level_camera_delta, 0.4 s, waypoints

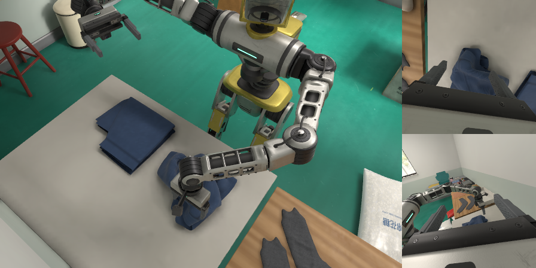R -218 545 678, 62 10 -78, -78 0 -63, 110. L -20 901 348, -4 100 -6, -80 0 60, 98. Base. Camera 1052, 2 82 57, 100 -2 0

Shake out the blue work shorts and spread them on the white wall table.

R500500500500500500500 L497553495500500500485 B500500500
